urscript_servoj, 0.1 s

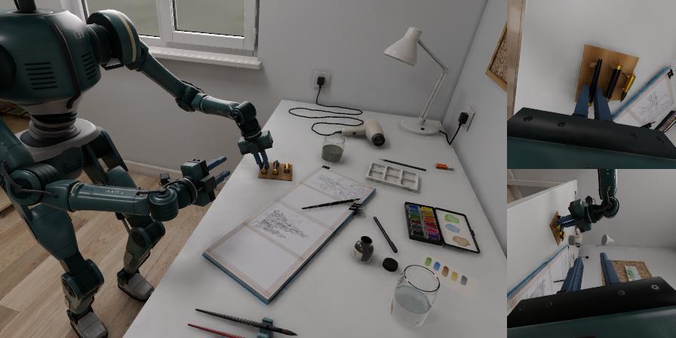R joints 41 -2 -36 53 -67 59 162, 536 141 903, 4 100 0, -28 1 96, 32. L joints 21 39 -17 89 -151 83 129, 514 402 770, 32 16 -93, 83 42 36, 11. Torso joints 378. Base. Camera 1007 -449 1368, -45 72 -53, 83 55 3
servoj([0.7089, -0.0327, -0.6302, 0.9232, -1.1778, 1.0225, 2.8277]) # right
rq_move(181) # right
servoj([0.3612, 0.6854, -0.2967, 1.5609, -2.6318, 1.4470, 2.2589]) # left
rq_move(230) # left
set_torso([0.378])
set_base([0.000, 0.000, 0.0000])

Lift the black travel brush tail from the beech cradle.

servoj([0.3822, 0.7143, -0.3081, 1.5945, -2.5991, 1.4797, 2.1946]) # left
rq_move(255) # left
